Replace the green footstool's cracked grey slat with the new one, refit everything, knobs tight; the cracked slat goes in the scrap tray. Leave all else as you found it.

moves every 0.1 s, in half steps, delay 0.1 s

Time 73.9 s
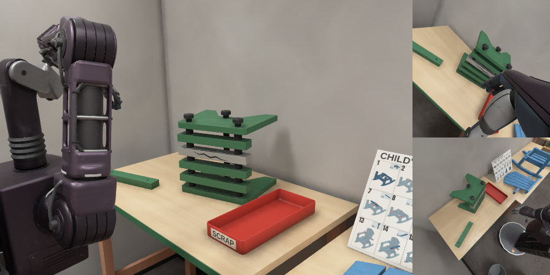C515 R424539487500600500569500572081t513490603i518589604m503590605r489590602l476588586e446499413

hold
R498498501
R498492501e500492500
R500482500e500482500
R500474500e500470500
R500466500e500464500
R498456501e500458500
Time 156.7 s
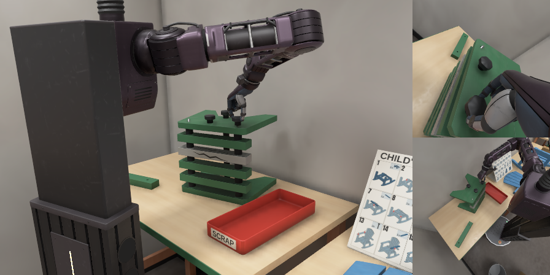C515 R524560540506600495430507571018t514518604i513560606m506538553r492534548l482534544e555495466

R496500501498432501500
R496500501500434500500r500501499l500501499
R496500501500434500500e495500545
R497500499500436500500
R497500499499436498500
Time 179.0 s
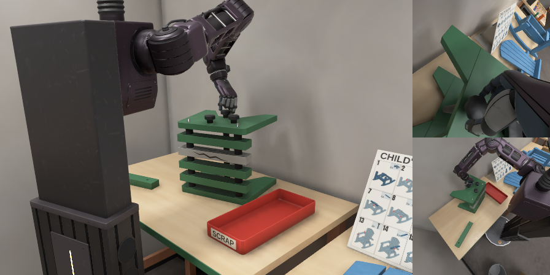C515 R516560574482597519565526429027t512512604i513566605m505536562r491534555l482533550e522480525

R497500499500496500500t500505500i500495500
hold
R497498499500494500500t500505500i500495500
R498498501500484500500t500504500i500495500
R501498502502446499500t500501500i500499500
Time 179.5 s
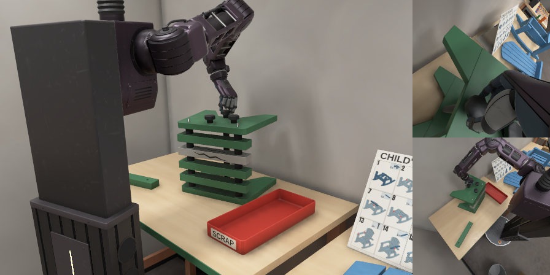C515 R516560574481597518568526431021t513516605i513563605m505536562r491534555l482533550e522480525

R499498503502408499500t500505499i501494499m500500499r500500499
R499498503500386500500t500511498i501489498m500500497r500500497l500500498e522482475
R498498504500382500500t500513497i502486497l501500498
R497498502500382500500m500500497e541502464
R495498503500380500500t500514497i502486497m500500497r500500498l501501498e559528455
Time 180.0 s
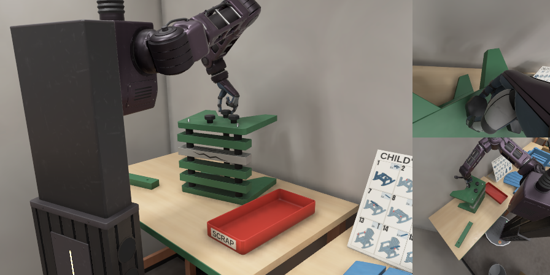C515 R516560575474597498596526504019t514517604i513561605m505536559r492534553l482533548e526477521

R495498503500380500500t499514497r500500498
R495498503501382502500m500500497r500500498l500500498
R494498502500380500500
R494498502500382500500m500500498r500500498l500500498e529516468
R493498500501382502500
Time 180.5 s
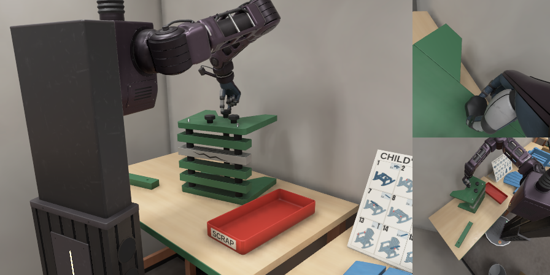C515 R516560575489597476544526586019t514517605i513561605m505537555r492533551l482533545e538482510

R493498500501380502500m500501498r500501498
R494498499500380500500
R494498499500382500500
R493498497498380501500e503544508
R495498496498380501500t498514497r500501499l500501499
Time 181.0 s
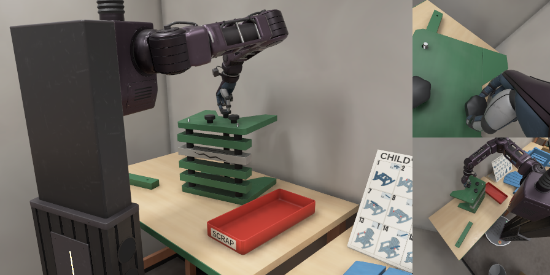C515 R516560575515597479448526582019t514517605i513561605m505538553r492534549l482533544e543491506

R495500496498380501500e484534530
R495498496498382501500
R497498495498380501500e469510543
R497500495497380499500e458480551
R498498497497380499500r500501499l500501499e449460553
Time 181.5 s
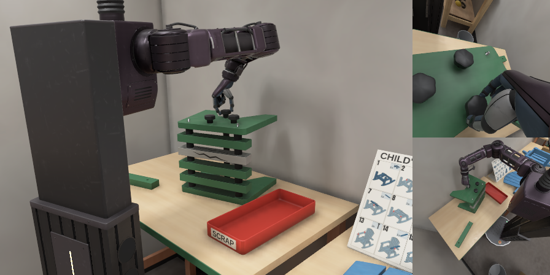C515 R516560574526597502403526496019t514518604i513561605m505538553r492535548l482534543e539499513

R498498497497380499500e443454554
R498498497498382501500e438446548
R501498497499382498500e435442543
R501498497499380498500e437448536
R499498498499388498500e456464521
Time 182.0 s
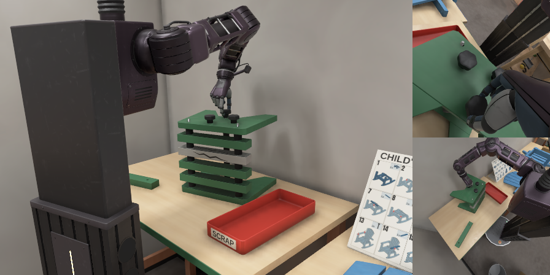C515 R516560574512596524455526414019t513518604i513561605m505538553r492536547l482535542e526487525

R499498498499426498500
R497498499
hold
R494498499500500500500
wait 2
R494498499500504500500t499507499i501493499
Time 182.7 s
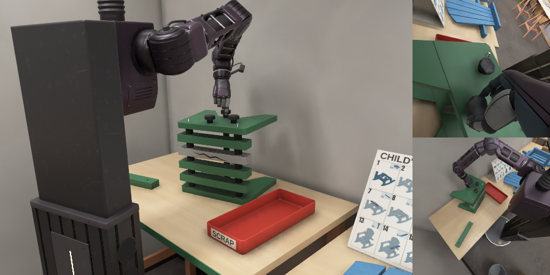C515 R516560574501597526496526403019t513518605i513561605m505538553r492536547l482535542e520482527

R494498499500516500500t500499500i500499500
R493498500500556500500t500498500i500502500
R491500501502598499500t500496500i500504500e531526486
R494500502502622499500t500496500i500505500e545530476
R497500502500626500500
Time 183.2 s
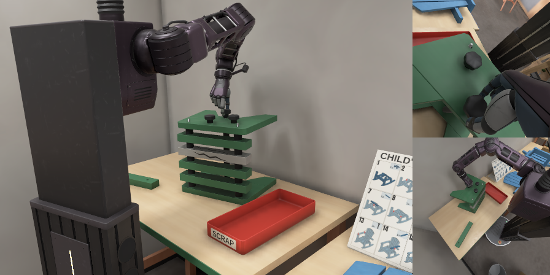C515 R515560574513596523452526416024t513514605i513564605m505538553r492536547l482535542e523484526

R497498502500628500500e545514464
R492498503500628500500m500500502r500500501l500500501e551516455
R495498503500628500500m500500505r500499504l501498502e552518452
R498500504500626500500r500499503l500499504
R499498506500626500500m500500505r500498505l500499505e531486457
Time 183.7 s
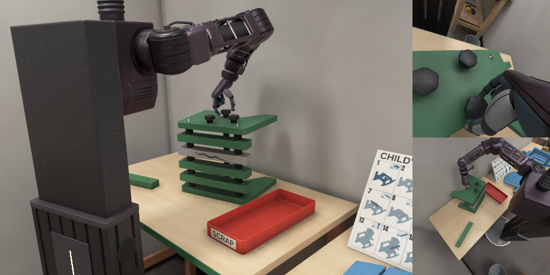C515 R516560574526596498404526506028t513512605i513567605m505537556r492535549l482534544e535489517

R498498504500628500500m500499504r500500503l500499504e523478462
R498498504501628502500m500499504r500500503l501499503
R499498503501626502500r500500502l501499502
R501498502501616502500e458416512
R500498500500606500500r500500501l500500501e442420525
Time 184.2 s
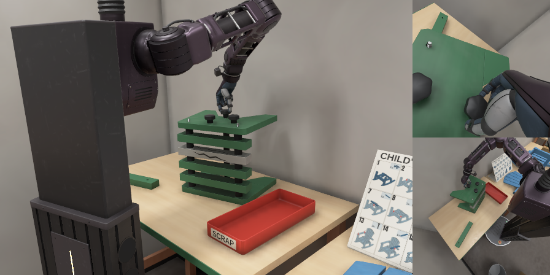C515 R516560575510597476461526588027t513512605i513567605m505536562r492534554l482532549e538481510

R500498500500602500500r500500501e450444523
R502498499500604500500e468472517
R503498498500608500500e491498508
R502498499500614500500e510528508
R502500499502622499500e515544511
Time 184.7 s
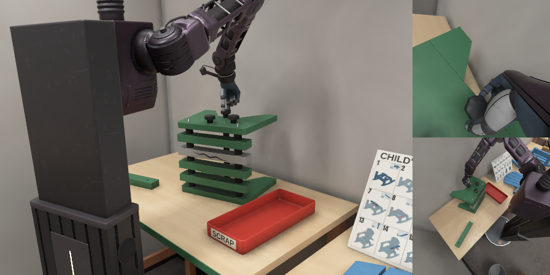C515 R516560574487596477546527584027t513512605i513567605m505536562r492534555l482533550e529469514

R503498498502626499500
R499498496500628500500
R497498495499630498500e461506539
R495500493499628498500
R495500493500628500500e468512532
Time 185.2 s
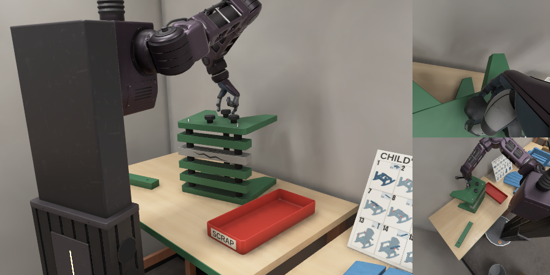C515 R516560574474597501596526496027t513512605i513567605m505536562r492534555l482533550e526475520

R495500493500618500500e475516527
R497500495499576498500
R496500498499530498500
R497498499
hold
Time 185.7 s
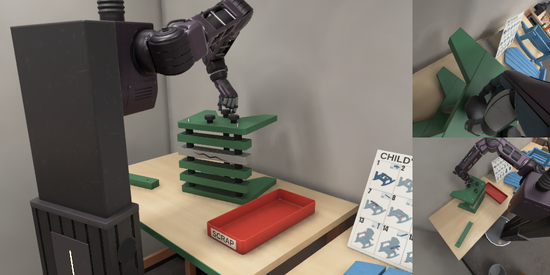C515 R516560574480597517572526436027t513512605i513567605m505536562r492534555l482533550e521478525

hold
R498498501502498499500t500505500i500495500
R497498499500496500500
R497498499500492500500t500505500i500495500
R497498499500482500500t500505500i500495500
R498498501500444500500t500501500i500499500
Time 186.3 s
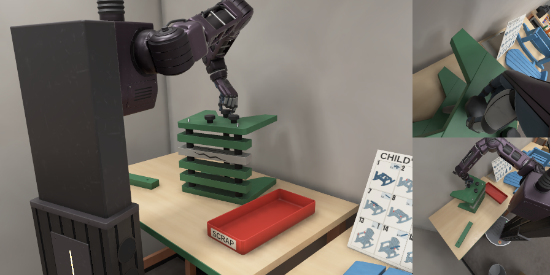C515 R516560574480597516575526439021t513516605i513562606m505536562r492534555l482533550e521478525

R499498503500404500500t500505499i500494499m500500499e520486479
R499498503501380502500t500510498i501489498m500500497r500500498l500500498
R498500504501372502500t500514497i502486497l501500498e546502461
R496498505500372500500m500500497r500500498e560524453
R495498503500374500500t499515497i502485497m500500497r500500498l501500498e567542449
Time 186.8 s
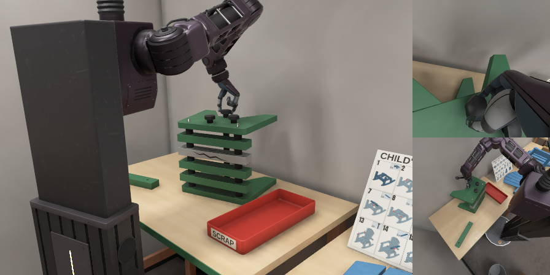C515 R516560574474596494594526521019t514517605i513561605m505536559r492534553l482533548e527476519

R495498503501374502500r500500498
R492498503501372502500m500500497r499500498l500500498
R491498501500374500500r499500498l500500498
R491498501500374500500e523522474
R493500500501376502500m500500498r500501498l500500498e520526479
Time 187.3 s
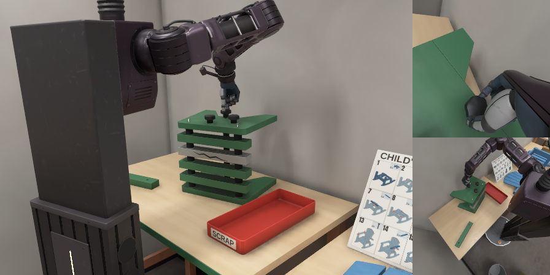C515 R516560575494596474524526593019t513517605i513561606m505536555r491534550l482533546e540484509

R494498499501376502500
R493498497500376500500
R493500497500376500500m500501499r500501498l500501499
R495500496500374500500
R495498496498372501500e480528534
